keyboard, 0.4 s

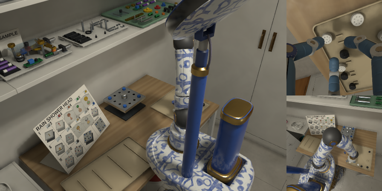R 238 1043 1249, -1 100 1, 3 -1 100, 37, tips 0 -27 147, 23 13 147, -23 13 146. Base. Camera 1118, -1 59 81, 100 2 0

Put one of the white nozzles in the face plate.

> d5 f1 s4
